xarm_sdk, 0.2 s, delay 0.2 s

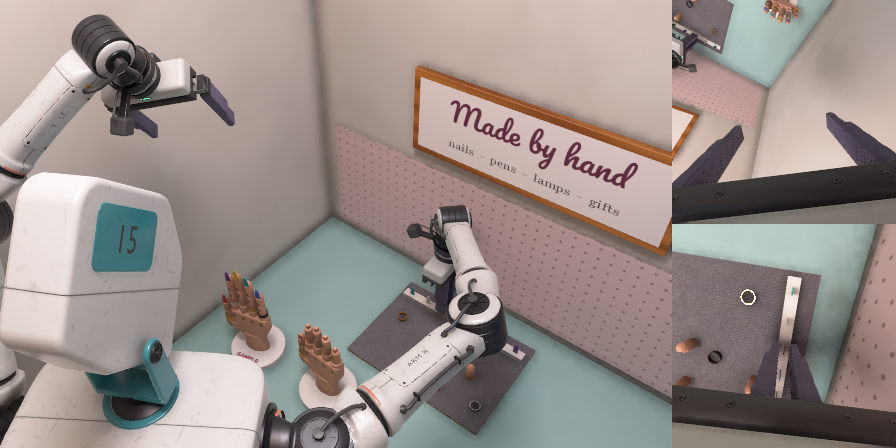R 560 -446 848, 0 0 -100, 82 -58 0, 16. L 496 15 1379, 56 -10 -82, -5 99 -15, 128. Base. Camera -338 -342 1930, 73 11 -68, 9 -99 -6
right.set_servo_cartesian([559.6, -445.8, 847.8, 180.0, -0.2, 54.6])
right.set_gripper_position(104)
left.set_servo_cartesian([495.7, 14.6, 1379.2, -169.8, 33.4, -171.6])
left.set_gripper_position(850)
base.move(0.0, 0.0, 0.0)

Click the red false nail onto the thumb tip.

right.set_servo_cartesian([559.6, -445.8, 844.1, 179.9, -0.3, 54.6])
right.set_gripper_position(0)
left.set_servo_cartesian([495.8, 15.0, 1379.4, -169.8, 33.5, -171.6])
base.move(-0.2, 0.1, 0.0)
